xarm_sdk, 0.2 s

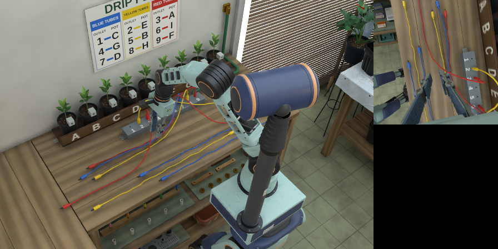R 476 159 163, 4 15 -99, 99 10 5, 26. Base. Camera -536 780 1486, 54 -41 -73, -58 -82 4
arm.set_servo_cartesian([476.0, 158.6, 163.1, 176.8, -8.3, 96.4])
arm.set_gripper_position(157)
base.move(0.0, 0.0, 0.0)

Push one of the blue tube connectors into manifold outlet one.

arm.set_servo_cartesian([437.0, 188.4, 157.1, 177.3, -17.5, 94.8])
base.move(-0.1, 0.2, 0.0)
